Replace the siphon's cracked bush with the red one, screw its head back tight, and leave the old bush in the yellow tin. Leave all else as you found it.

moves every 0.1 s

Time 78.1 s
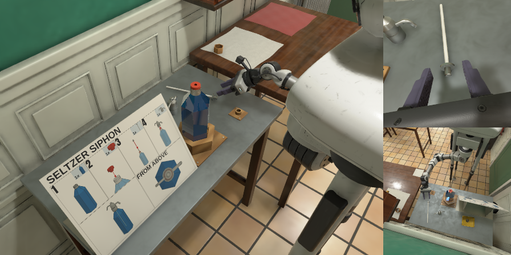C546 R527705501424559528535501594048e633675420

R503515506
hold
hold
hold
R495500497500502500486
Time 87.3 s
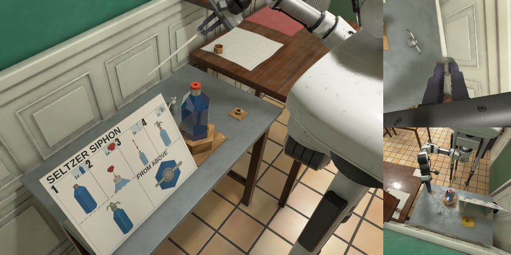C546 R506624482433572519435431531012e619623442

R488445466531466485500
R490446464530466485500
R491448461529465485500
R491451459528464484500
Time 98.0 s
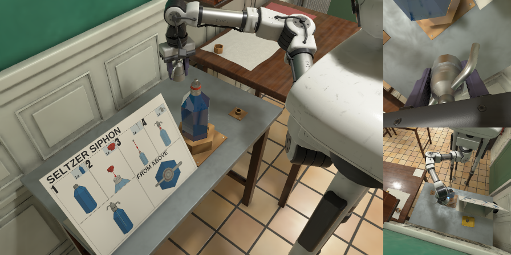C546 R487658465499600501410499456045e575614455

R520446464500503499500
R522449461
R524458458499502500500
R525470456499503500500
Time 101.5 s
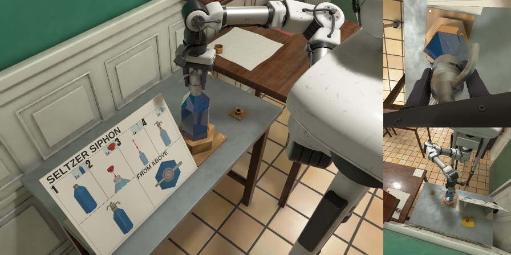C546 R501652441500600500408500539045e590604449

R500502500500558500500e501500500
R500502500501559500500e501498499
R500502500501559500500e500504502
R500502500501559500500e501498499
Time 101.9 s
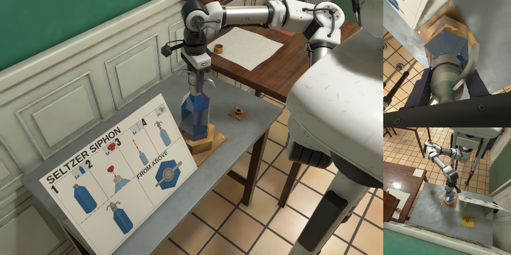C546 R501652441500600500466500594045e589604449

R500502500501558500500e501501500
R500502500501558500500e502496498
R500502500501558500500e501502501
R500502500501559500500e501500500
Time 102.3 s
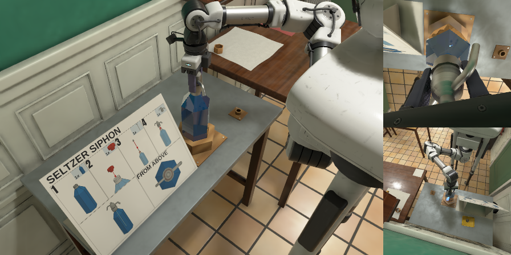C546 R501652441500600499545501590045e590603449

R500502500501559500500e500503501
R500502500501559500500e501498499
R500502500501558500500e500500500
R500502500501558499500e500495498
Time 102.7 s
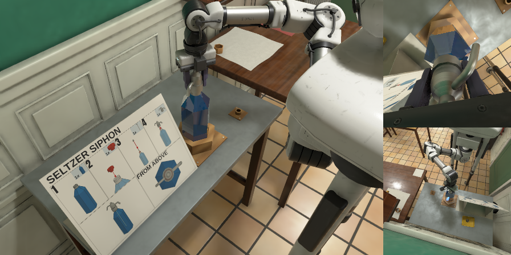C546 R501652441499600499596501528045e590604449

R500502500501558499500e499499500
R500502500501559499500e499504502
R500502500501558499500e499501501
R500502500501556499500
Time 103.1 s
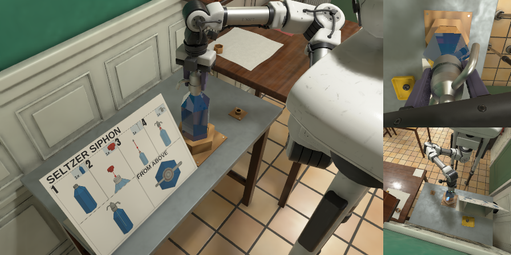C546 R501652441499600499586500450045e590604449

R500502500501552499500e501482492
R500502500501541499500e500492496
R500502500500527499500e498506503
R500502500500513499500
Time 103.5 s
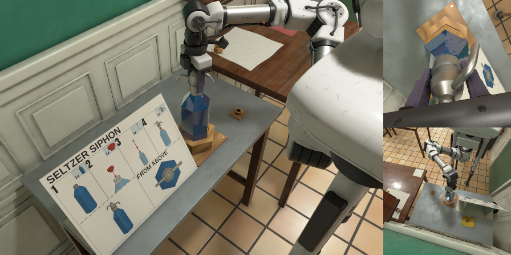C546 R501652441499600500545500411045e591601448

R499502500500505500500
hold
hold
R500500500
hold
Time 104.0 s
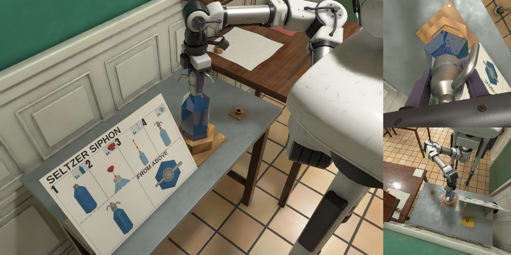C546 R501652441499600500541500409045e591602448

hold
hold
R500499500
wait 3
R500499500500500500518
R500500500
hold
hold
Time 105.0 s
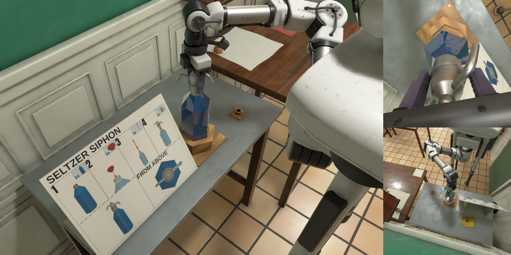C546 R501652441499600500541500409063e591602448

hold
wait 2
R500496500
R500490500
R499476500500499499500
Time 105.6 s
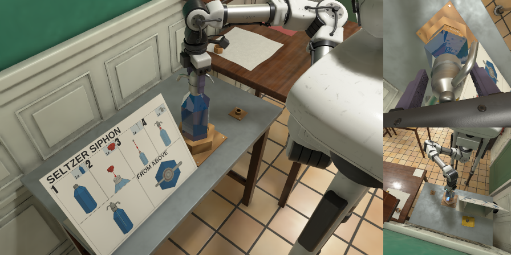C546 R501650441499600500541500409063e591601447

R499462500500498499500
R499461500500487500500
R500471500500471500500e494504503
R501485500500456500500e492517510
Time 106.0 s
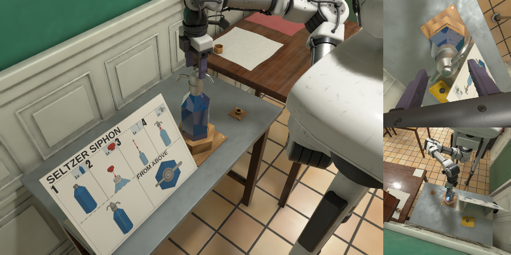C546 R501637441500600500558500418063e588597446

R500495500500446500500e491525514
R500500500500440499500e491522512
R500501500500438499500e494512506
R500500500500438499500e499498499
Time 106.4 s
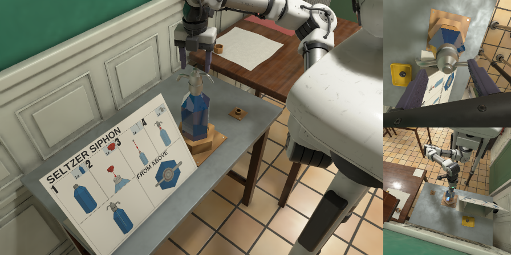C546 R501635441500600500599500485063e585605451

R500500500499439500500e500500500
R500500500499439500500e500500500
R500501500500438500500e501499499
R500500500500438500500e501496498
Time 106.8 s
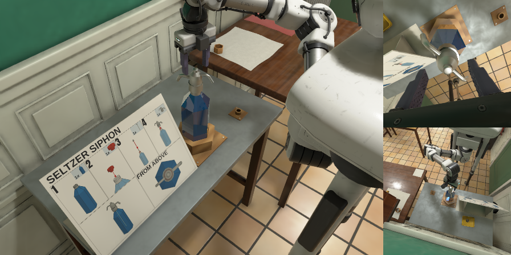C546 R501635441500600500575500566063e586605450

R500499500500438500500e500500500
R500500500499438500500e500500500
R500501500500438500500e499502501
R500500500500439499500e500499500
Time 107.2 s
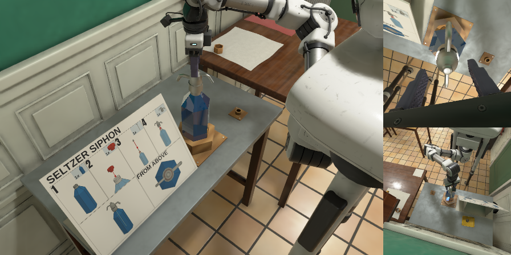C546 R501635441500600500498500600063e586605450

R500500500500439499500e499500500
R500500500499438500500e500501500
R500500500499438500500e501500500
R500499500500438500500e500501501
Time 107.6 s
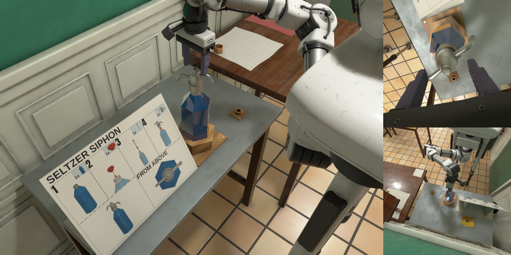C546 R501635441500600500423500563063e586605450

R500500500500439500500e499502501
R500500500499438499500e501498499
R500500500499438499500e500500500
R500500500500438500500e500501500
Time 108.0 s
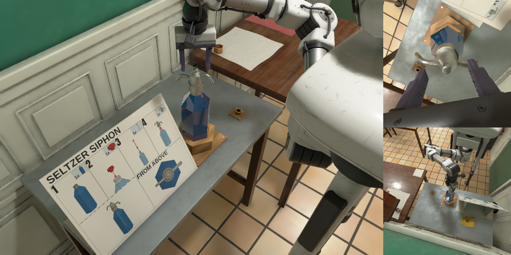C546 R501635441500600500402500482063e585605450

R500501500500439500500e501499499
R500500500500439500500e500500500
R500499500500438499500e500499500
R500506500500446499500
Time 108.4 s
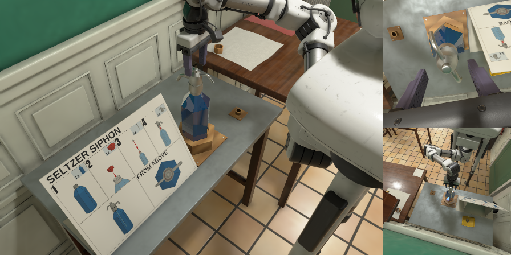C546 R501635441500600500450500413063e585605451

R500516500499458500500e499517506
R500528500499474500500
R500537501500488500500
R500535500
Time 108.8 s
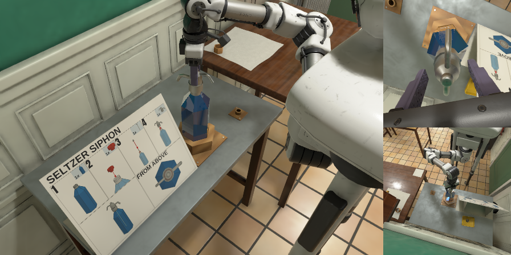C546 R501645441500600500490500400063e586613453

R500526500
R500514500
hold
R500501500
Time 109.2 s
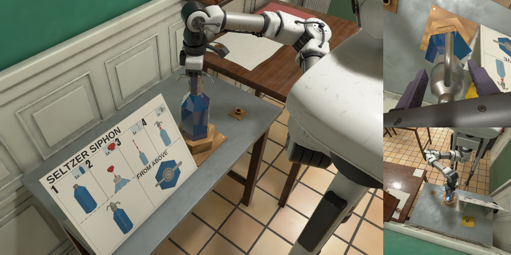C546 R501653441500600500490500400063e587617454

hold
R500500500500500500460
R500500500500500500460
R500500500500500500460
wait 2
R500500500500500500460
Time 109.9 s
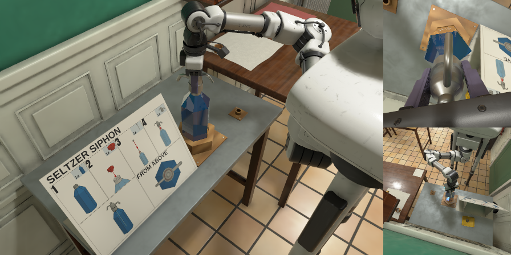C546 R501653441500600500490500400045e587617454

R500500500500500500490
R500500500500504500490
R500500500500512500490
R500500500500525500500
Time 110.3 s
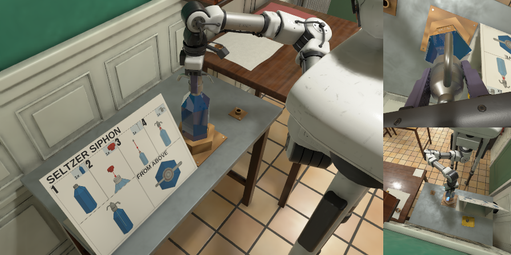C546 R501653441500600500483500401045e587617454

R500500500500539500500
R500500500500549500500
R500500500501554500500
R500500500501556500500e506474490
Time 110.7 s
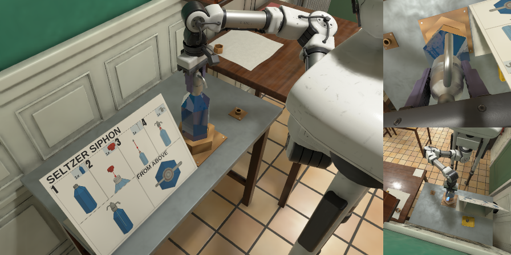C546 R501653441500600500428500431045e588610452

R500500500501556500500
R500500500501556500500e503488495
R500500500501556500500e501494497
R500500500501556500500e500502501
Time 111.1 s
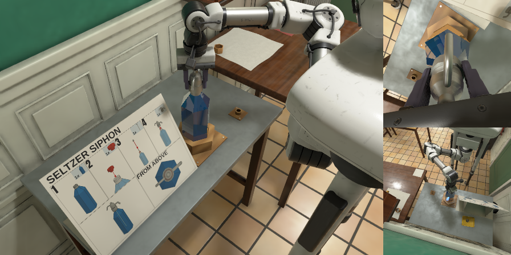C546 R501653441500600499400500503045e590604449

R500500500501557500500
R500500500501557500500e499500500
R500500500501557500500e500497499
R499500500501556500500e498503502
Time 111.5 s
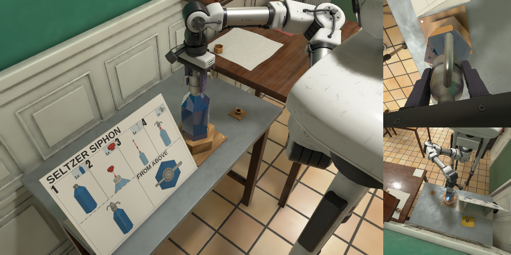C546 R501653441500600499432500574045e590604449

R500500500501556500500e499499500
R500500500501556500500e499503501
R500501501501557500500e500498499
R499500501501557500500e498502501
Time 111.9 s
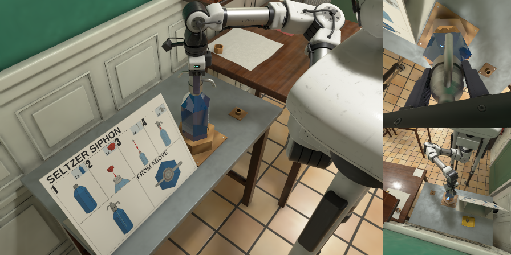C546 R501653441500600499505501600045e590604449

R499500501501557500500e499497499
R499500501501556500500e499499500
R500501501501556500500e500495498
R500501501501557500500e499500500
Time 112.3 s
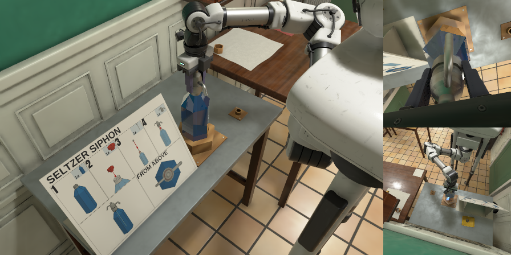C546 R501653441499600499575501566045e590604449

R500501501501557499500e499503501
R500501501501557499500e498502501
R500501501501556499500e499500500
R500501501501556499500e499498500
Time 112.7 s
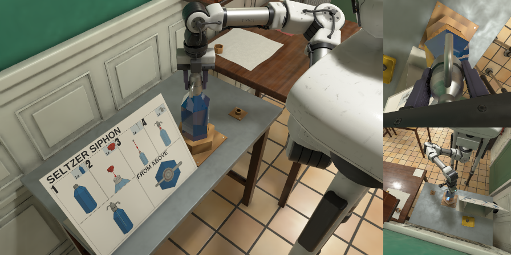C546 R501653441499600499600501492045e590604449

R500501501501557499500e499499500
R500501501501556499500e499498500
R501501501501553499500
R501500501501543499500
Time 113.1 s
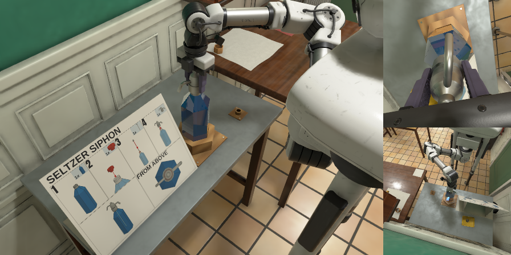C546 R501653441499600500566500425045e590603449

R501500501500531499500
R501500501500517499500
R501500501500507499500
hold
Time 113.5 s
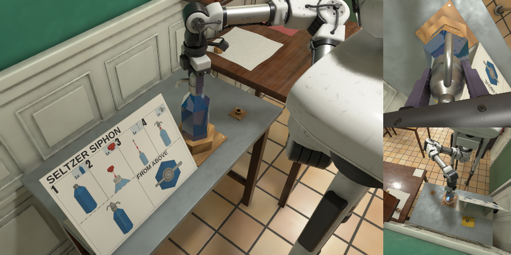C546 R501653441499600500541500409045e591599446

hold
R501500501500500499518
hold
hold
hold
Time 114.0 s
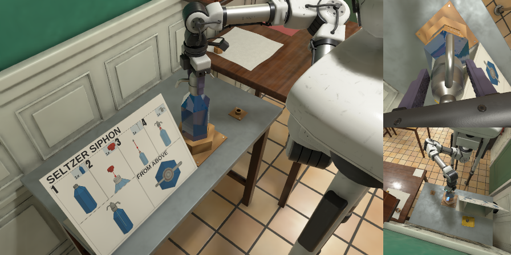C546 R501653441500600500540500408063e591599446

R500500500
hold
R500499500
R500492500e500500500
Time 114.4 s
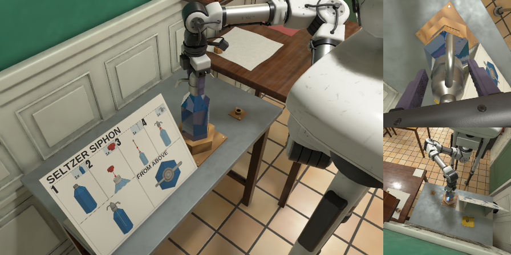C546 R501653441500600500540500409063e590598446

R500481500e499496498
R499467500500498500500e498490495
R500459500500493500500e497488494
R500466499500478500500e495498500
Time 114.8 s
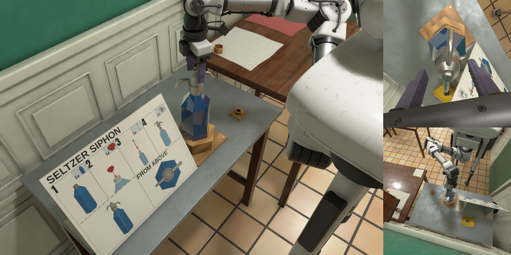C546 R501639441500600500547500412063e590595445

R500479500500462500500e494510507
R500492500500449500500e492521513
R500498501500442499500e491526515
R500501500500439499500
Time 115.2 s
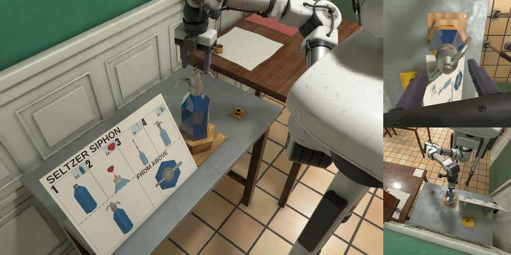C546 R501636441500600500594500465063e587602449

R499501500500439500500e495513506
R500501499499439500500e501499499
R500500500500439499500e500498499
R500499500500438499500e500499500
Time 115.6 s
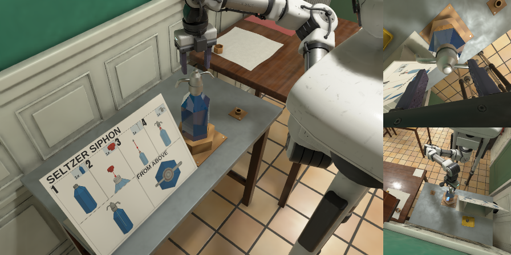C546 R501636441500600500588500548063e586605450

R500500500500438500500e501498499
R500500500499439500500e501501500
R500500500499439500500e500501500
R500500500499438500500e500498499
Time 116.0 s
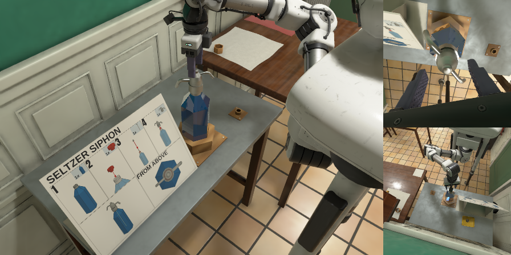C546 R501636441500600500520500598063e586605451

R500500500500438500500e500500500
R500500500500439500500e500500500
R500500500500439500500e500500500
R500500500500439500500e500500500
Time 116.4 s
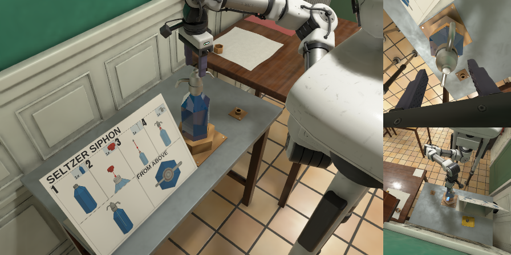C546 R501636441500600500438500579063e586605450

R500500500500438500500e500500500
R500500500500438499500e499500500
R500500500500439499500e500499500
R500500500499439499500e500500500
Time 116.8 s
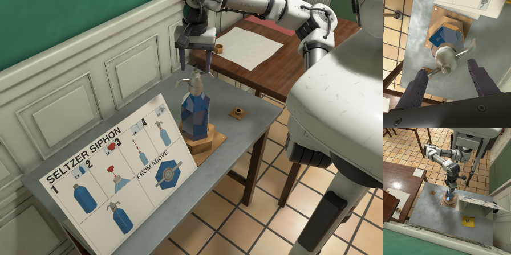C546 R501636441500600500400500504063e586605450

R500500500499438500500e500502501
R500500500499438500500e501499499
R500500500500439500500e500499500
R500500500500439499500e499501501
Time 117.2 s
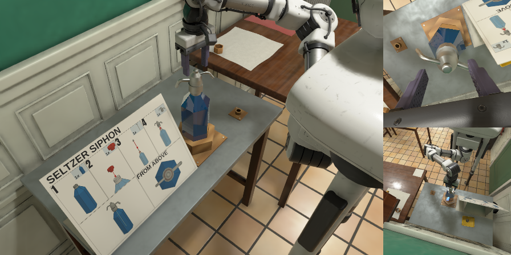C546 R501636441500600500432500426063e586605450

R500502500500441499500
R500511500500452500500e497517506
R500522500500466500500e505509502
R501533500500482500500e508508501
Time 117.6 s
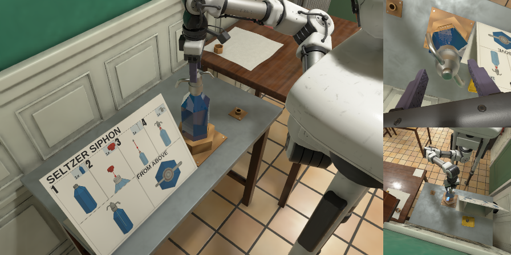C546 R501642441500600500487500401063e585610452

R500537500e507513503
R500532500e504514503
R500520500
R500509500500500500500
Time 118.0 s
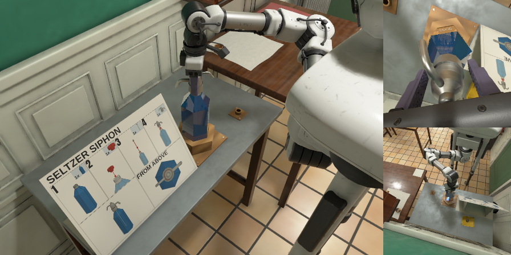C546 R501653441500600500489500401063e588614453

hold
hold
hold
R500499500500500500460
R500499500500500500460
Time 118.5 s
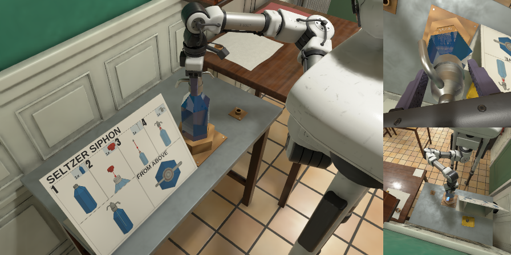C546 R501653441500600500489500401063e588615453

R500500500500500500460
R500500500500500500460
R500500500500500500460
R500500501500500500490
